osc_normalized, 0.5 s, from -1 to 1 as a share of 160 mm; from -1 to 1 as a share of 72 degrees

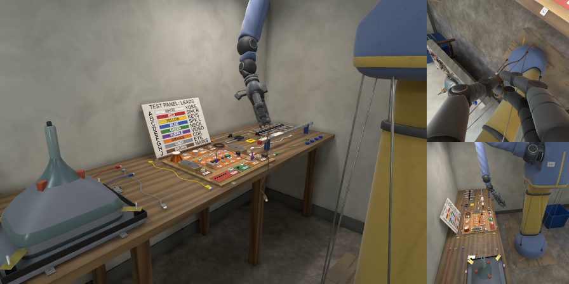R 161 -491 1006, 24 62 -75, -71 -41 -57, 0, tips 0 -10 175, 15 13 178, -15 0 174. Base. Camera 960 194 1232, -59 -75 -29, -78 62 0

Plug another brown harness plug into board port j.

[-0.700, -0.194, -0.241, -0.111, -0.008, 0.154, 1.00, 0.000, 0.000, 0.000, 0.000, 0.000, 0.000, 0.000, 0.000, 0.000, 0.000, 0.000, 0.000]
